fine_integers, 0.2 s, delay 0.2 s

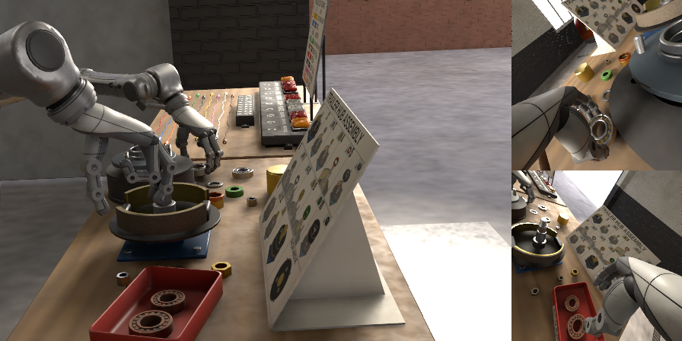R 595 -275 192, 0 0 -100, 86 51 0, 61, tips 12 12 134, 25 90 135, 7 90 135, -11 43 72. L 615 411 27, 0 0 -100, -87 50 0, 54, tips 13 -16 134, 26 -86 135, 7 -85 135, -11 -47 60. Base. Camera 789 -1104 487, -2 95 -30, 100 1 -4
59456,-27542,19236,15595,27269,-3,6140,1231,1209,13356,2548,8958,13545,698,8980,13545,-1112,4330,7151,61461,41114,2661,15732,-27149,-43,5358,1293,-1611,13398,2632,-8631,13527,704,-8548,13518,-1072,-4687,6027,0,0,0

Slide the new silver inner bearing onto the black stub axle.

59427,-27571,19255,15591,27269,5,6127,1219,1233,13355,2543,8942,13544,693,8965,13567,-1110,4330,7162,61282,38155,11854,15738,-27155,-32,3907,1493,-4259,12892,2468,-7182,13338,668,-7191,13213,-1071,-4696,6029,2,-1,0
